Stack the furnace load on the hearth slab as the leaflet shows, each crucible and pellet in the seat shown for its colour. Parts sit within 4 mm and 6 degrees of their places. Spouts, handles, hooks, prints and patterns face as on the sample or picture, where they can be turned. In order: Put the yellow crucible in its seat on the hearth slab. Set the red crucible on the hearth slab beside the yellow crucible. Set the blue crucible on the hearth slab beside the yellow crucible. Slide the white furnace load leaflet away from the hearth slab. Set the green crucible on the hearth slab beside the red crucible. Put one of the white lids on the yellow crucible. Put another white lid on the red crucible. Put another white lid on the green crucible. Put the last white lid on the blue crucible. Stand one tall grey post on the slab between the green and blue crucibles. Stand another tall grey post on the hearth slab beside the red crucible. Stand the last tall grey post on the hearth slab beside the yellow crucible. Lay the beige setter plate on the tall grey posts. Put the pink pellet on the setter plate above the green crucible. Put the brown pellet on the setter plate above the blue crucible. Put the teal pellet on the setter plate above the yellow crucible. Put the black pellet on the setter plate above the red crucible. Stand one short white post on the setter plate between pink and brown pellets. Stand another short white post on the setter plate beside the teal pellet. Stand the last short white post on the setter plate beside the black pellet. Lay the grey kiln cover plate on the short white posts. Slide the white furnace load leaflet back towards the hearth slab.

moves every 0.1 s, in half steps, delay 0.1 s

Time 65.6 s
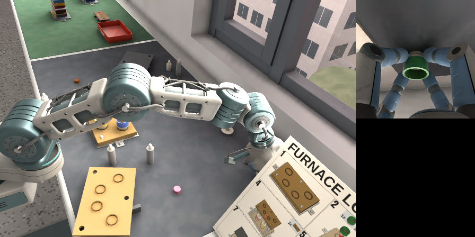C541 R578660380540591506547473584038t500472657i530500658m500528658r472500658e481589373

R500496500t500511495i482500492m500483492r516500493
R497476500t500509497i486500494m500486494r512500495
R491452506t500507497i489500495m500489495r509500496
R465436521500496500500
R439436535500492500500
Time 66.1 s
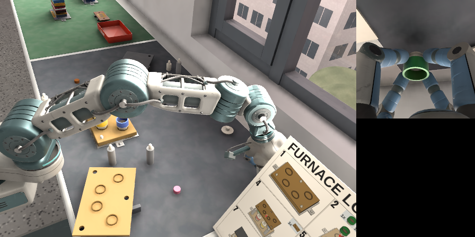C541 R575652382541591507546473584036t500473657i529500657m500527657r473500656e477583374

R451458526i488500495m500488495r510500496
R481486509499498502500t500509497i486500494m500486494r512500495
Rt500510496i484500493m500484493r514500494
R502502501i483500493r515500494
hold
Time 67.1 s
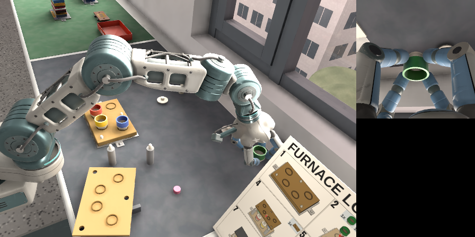C541 R567647392540591509542473587035t500473656i529500657m500527657r473500656e471575378

R466498577502490501500e481486519
R455496588502486501500e473482523
R442498602502484501500e468480526
R430496608502484501500e462478524
R416498607500484503500e456478522
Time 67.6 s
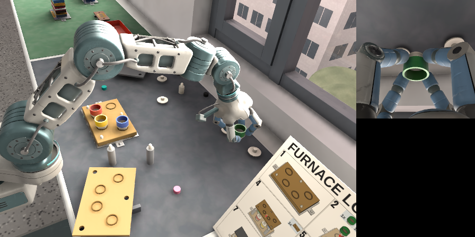C541 R554646417537592515531473591035t500473656i529500657m500527657r473500656e463570384

R403498607500482503500e451476519
R390500605502478501500e448476514
R379500597502478501500e441476509
R368502587499478502500e438476504
R362502575499478502500e438478496
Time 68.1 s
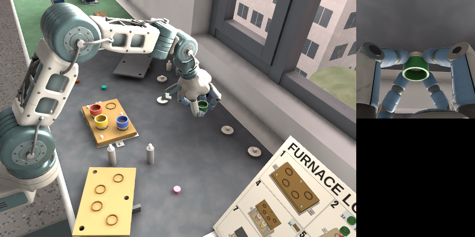C541 R523646444534592521514473595035t500473656i529500657m500527656r473500656e448563387

R358504561499478502500e438480489
R357504548499478502500i483499493m501484493r514499494e439480485
R361504536500478500500e442482477
R365506524500478500500i483499493m501484493r514499494e447484474
R373506510499480502500i483499493m501484493r514499494e453486470
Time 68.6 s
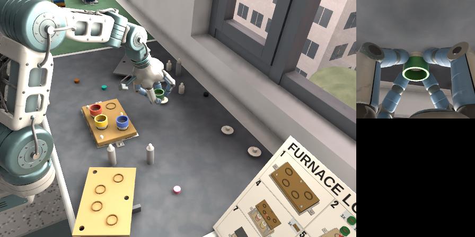C541 R490647455530592527496473596035t500473656i528500657m500527656r473500656e435559384

R382506505499480502500i483499493m501484493r514499494e459486467
R397506498500482500500i483499493m501484493r514499494e464492468
R409506492500484500500i483499493m501484493r514499494
R421506489500486500500i483499493m502484493r514499494
R436506490500488500500i483499493m502484493r514499494
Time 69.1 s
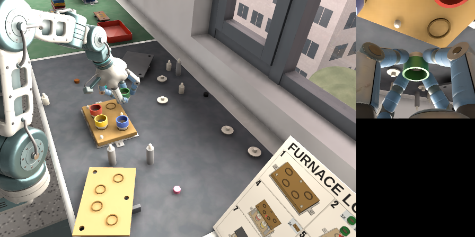C541 R459649455526591532480473594035t500473656i528500657m500527656r473500656e422555374

R448504489499490502500i483499493m502484493r514499494
R464502491499492502500i483499493m502484493r514499494
R479502495i483499493m502484493r514499494
R491502498500498500500i483498493m502484493r514498494
Ri483498492m502484493r514498494
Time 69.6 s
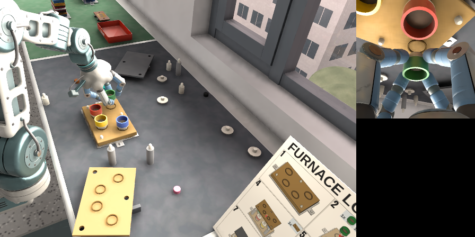C541 R451650453524591533474474593035t500473656i528500657m500527656r473500656e420554371

Ri483498492m502484493r514498494
R500498500i483498492m502484493r514498494
Ri483498493m502484493r514498494
R500506500498500503500i483498493m502484493r514498494
R502518501494500505500i483498493m502484493r514498494
R502522501494500505500i483498492m502484493r514498494
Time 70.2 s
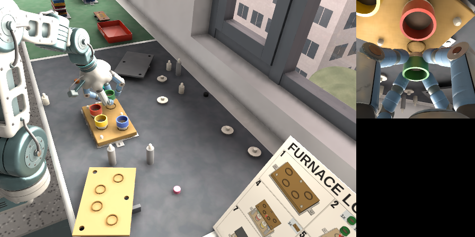C541 R451650453523592532474474593035t500473656i528500657m500527656r473500656e420555372

R500520503i483498492m502484493r514498494
R500516500i483498492m502484493r514498494
R500512500i483498493m502484493r514498495
R500506500i483498493m502484493r514498495
Ri483498492m502484493r514498494
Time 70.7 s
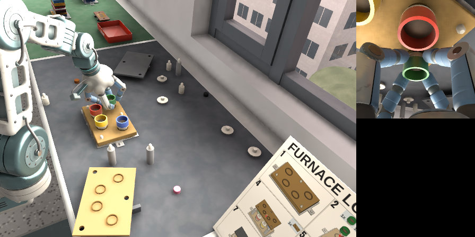C541 R451655453521593530475476594035t500473656i528500657m500527656r473500656e422555376

Ri483498493m502484493r514498494
Ri483498493m502484493r514498494
Ri485498494m502485494r513498495
Rt500504499i493499498m501493498r506499498
Rt500499500i501500500m500501500r499500500
Rt500497500i502500500m500503500r497500500
Rt500496500i504500500m500504500r496500500
Rt500496500r496500500
Rm500503500
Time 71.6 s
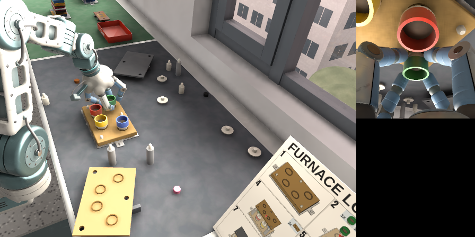C541 R451656453521593530475476594043t500469657i532500657m500531657r470500657e422555376

Rt500498500i502500500m500503500r497500500
Rt500498500
R500486500m500502500r498500500
R500464500i501500500
R512440497497500500500
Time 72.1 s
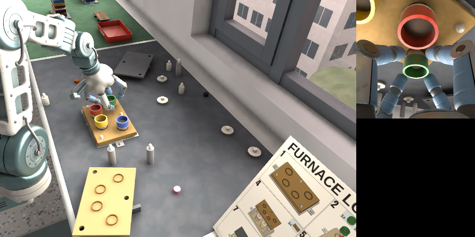C541 R451652453521593530475476594050t500466657i534500657m500534657r466500657e421555374

R530424493495500504500
R562436501488500509500
R592462516483500512500
R609490538479500515500
R609506551478500516500
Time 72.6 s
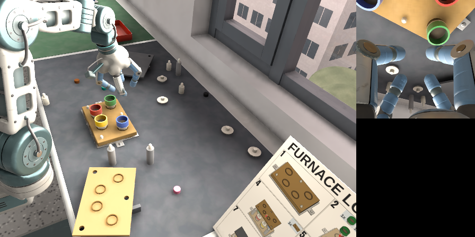C541 R468639456513597519476485596050t500466657i535500657m500534657r466500657e429557381

R604516555479500515500e583554616
R602522558480500513500
R591528552483500510500
R575534546487500508500
R551536533
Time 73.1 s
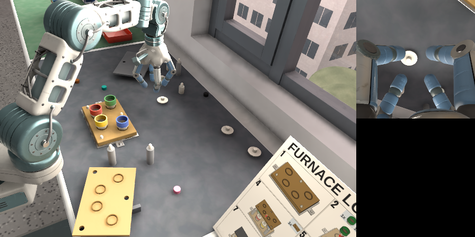C541 R491645468501600502477498597050t500466657i535500657m500534657r466500657e446569406

R529534519497500500500
R511522508
hold
R502500501
hold
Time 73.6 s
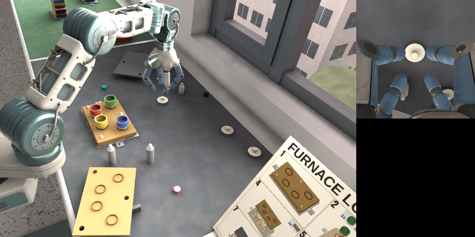C541 R497650471500600500477500597050t500466657i535500657m500534657r466500657e453576415

R500500500t500501500i498500500m500499500r501500500
R498512499t500504500i495500500m500496500r504500500
R500526497
R501538498t500504500i495500500m500496500
R500542500t500504500i495500500m500496500r504500500
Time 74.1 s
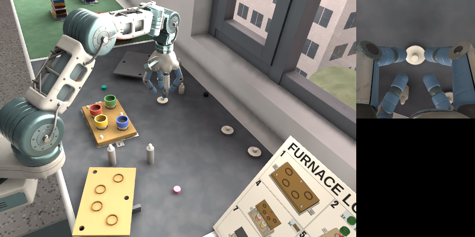C541 R497654471500600500477500597043t500469657i531500657m500531657r469500657e453577415

R500538500m500496500
R500528500t500503500r504500500
R500516500i496500499m500497499r503500499
Rt500500501i499500500m500500501r500500501
Rt500502499i496500498m500496499r503500499
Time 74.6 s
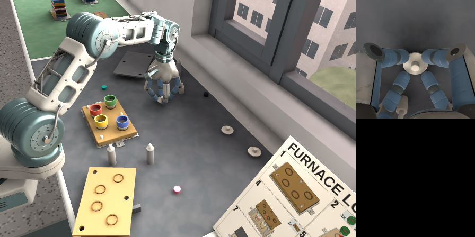C541 R497662471500600500477500597035t500473657i525500657m500527657r473500657e454579416

R500500500t500500501i501500501m500501501r499500501
Rt500502500i499500500m500499500r501500500
Rt500511501i490500501m500490501r510500501
Rt500512500m500489500
Rt500511500i489500500m500488500r512500500
Rt500503499i498500499m500498499r502500499
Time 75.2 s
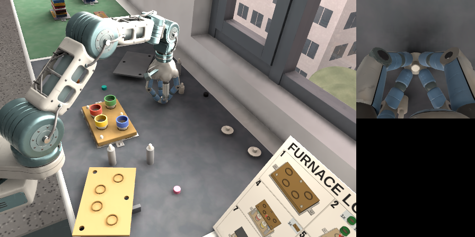C541 R497661471500600500477500597021t500481659i519500659m500520659r480500659e454579416

Rt500507496i491500495m500491495r509500495
Rt500512493i484500491m500484491r515500491
R500504500t500515492i479500489m500479489r520500489
hold
R498486499
R495462496
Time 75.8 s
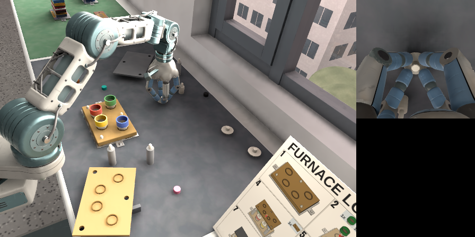C541 R497661471500600500477500597021t500481659i519500659m500520658r480500658e454579416

R475438479
R451428456
R427436434e448444416
R414452421
R408468417
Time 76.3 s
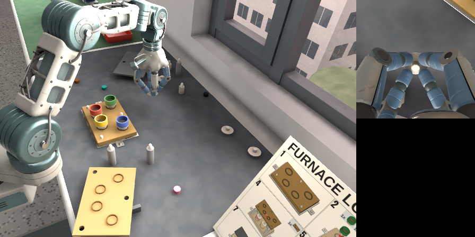C541 R485646461501600500477500597021t500481659i519500659m500520658r480500658e446569405

R404478414
R404486411
R405492410
R412498415
R420502423
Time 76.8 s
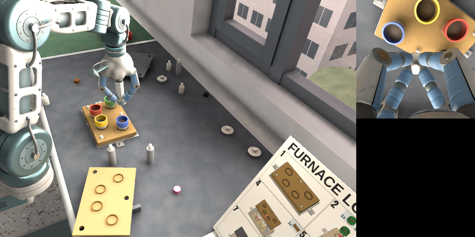C541 R460642438501600500477500597021t500481659i519500659m500520658r480500658e429557379

R439508438
R461512456
R481510476
R492506491
hold
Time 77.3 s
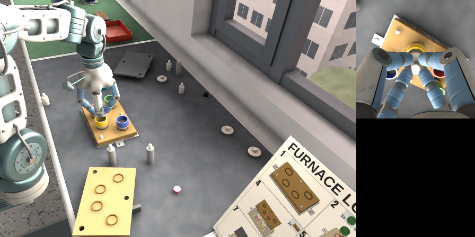C541 R449644426501600500477500597021t500481659i519500659m500520658r480500658e421554364

R500500500
hold
R500506500
R500516500
R500520500
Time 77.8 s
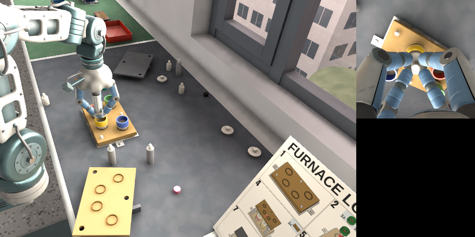C541 R448645426500600500477500597021t500481659i519500659m500520658r480500658e421554364

R503520500
R501516498
R500512500
hold
R500502500
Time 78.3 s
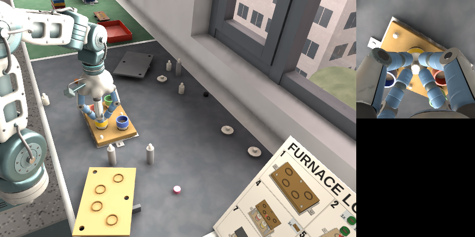C541 R449649426500600500477500597021t500481659i519500659m500520658r480500658e422554366

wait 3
Rt500514493i481500490m500481490r519500490
Rt500506495i490500493m500490493r510500493
Rt500494498i504500498m500504498r496500498
Rt500487499i512500499m500512499r488500499
Rt500486500i514500500m500513500r487500500
Rt500491501i511500501m500510501r490500501
Rt500498501i505500501r496500501
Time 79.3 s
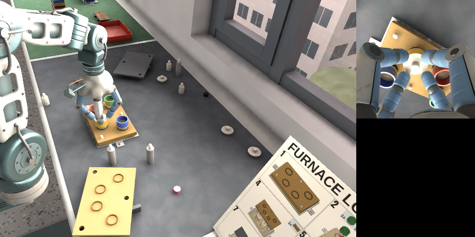C541 R449649426500600500477500597040t500470657i528500657m500529657r471500657e422554366

Ri501500500m500501500
R502494501t500501500
R502474504
R510460517
R530466554
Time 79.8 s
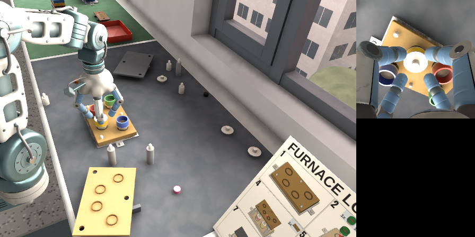C541 R449645427500600500477500597046t500468658i532500657m500533657r467500658e422554366

R549482589500498500500
R557492607
R559496608
R561498610501498498500e547536602
R561500612
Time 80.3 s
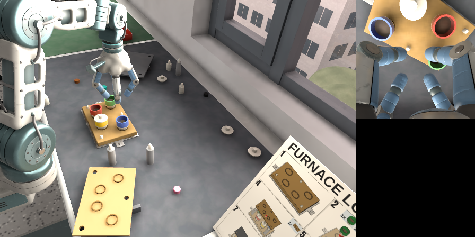C541 R462641450500600500476500597046t500468658i532500657m500533657r467500658e433559391

R561502610501498498500
R559502611
R559502611501498498500
R561504610
R562510611501498498500
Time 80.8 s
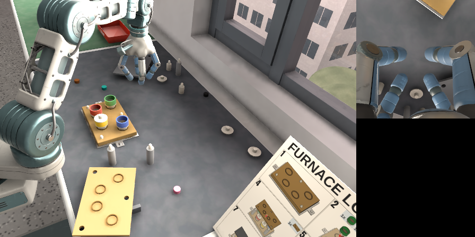C541 R477641477499600499474501597046t500468658i532500657m500533657r467500658e443569414

R557514607
R548522590501498498500e527592597
R538526573e524604585
R529532549e516588562
R515536531e509556534
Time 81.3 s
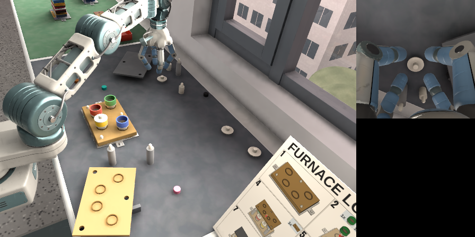C541 R491646503499600499473500596046t500468658i532500657m500533657r467500658e452596446

R508524513e504526511
R505508504e502510501
hold
hold
R506512512t500504500i497500500m500497500r504500500
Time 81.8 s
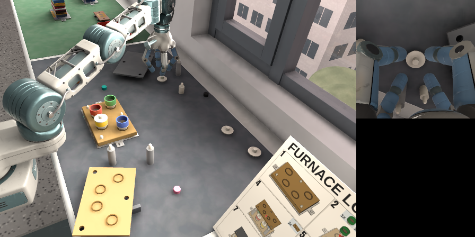C541 R493650506500600500473500596046t500468658i532500657m500533657r467500658e453600448

R510524520t500505500i496500500m500496500r506500500
R506540519t500505500i496500500m500496500
R506544509t500501500i499500500m500499500r501500500
R506540499503500500500t500504498i495500498m500495498r506500497
R503530502t500501500i498500500m500497500r501500500
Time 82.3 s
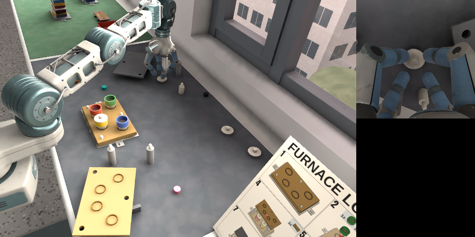C541 R495659509500600500473500596037t500473658i529500657m500529657r472500658e453604451

R499514502t500504499i495500499m500496499r506500498
Rt500506498i491500497m500492497r510500497e492518511
Rt500499501i500500501m500501501r499500501e490520513
Re490522513
Ri505500502m500504502
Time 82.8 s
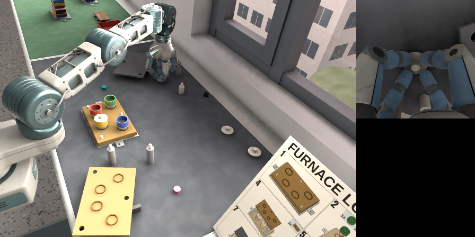C541 R495662509500600501473499596028t500477657i523500656m500524656r478500656e453603450

Rt500498500
Rt500507499i495500500m500495500r505500500
Rt500513500i489500500m500489500r512500500
Ri488500500m500489500r512500500
Rt500501500i492500500r504500500
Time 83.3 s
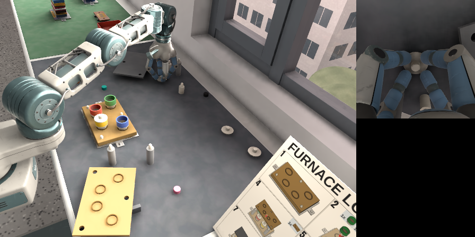C541 R495661509500600501473499596021t500481658i521500658m500521658r480500658e453603450

Rt500503497i494500496m500494496r506500496
Rt500507494i487500491m500487491r513500491
R500500500t500511493i483500489m500482489r518500489
R498480496
R493460490t500507497i488500494m500487494r512500494
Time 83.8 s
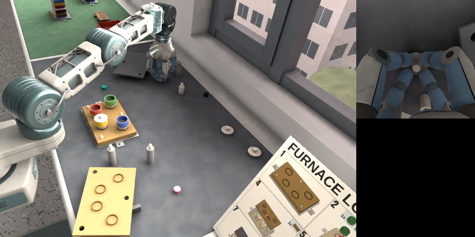C541 R494661509500600501473499596021t500481657i520500658m500521658r480500658e453603450

R477452473e489432467
R465454457e481408449
R456456442500502500500t500508496i487500493m500486493r514500493e474404431
R442462427500504500500t500510495i485500492m500484492r516500492
R428470412499504502500t500511495i483500491m500482491r518500491
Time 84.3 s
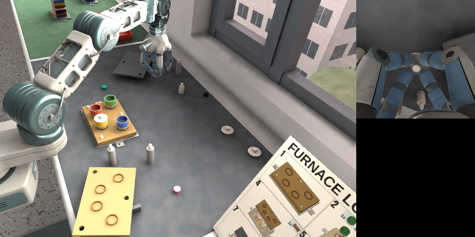C541 R486649499501600501473499596021t500481657i520500657m500521658r480500658e447580434

R423474403499504502500
R421478404
R423484406498504503500r518500490
R423486406498504503500
R424488404498504503500
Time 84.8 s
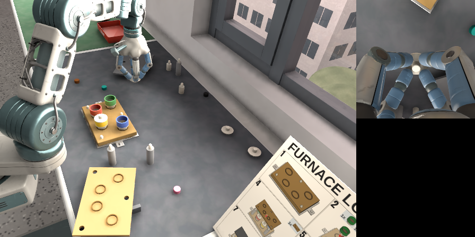C541 R468644477501600501476499597021t500481657i520500657m500521658r480500658e437565412

R424490404499504502500
R424494404499504502500
R427496406498504503500
R436500415
R451504429
